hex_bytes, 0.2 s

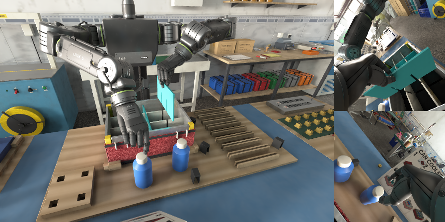R -68 311 331, 0 100 -1, 52 -1 -86, 31, tips 13 9 105, 13 69 105, 5 36 62, -8 34 56, -18 33 50. L -4 234 561, -6 99 -8, 93 9 35, 0, tips 13 -33 105, 14 -45 105, 6 -38 53, -9 -36 47, -17 -33 44. Base. Camera 482, 1 52 85, 100 -1 0

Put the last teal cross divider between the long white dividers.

8008008008008008009CF80080080080080080080080080080080080080080080080480986B800800800FFF800800800800800800800800800800800800800800800800800800
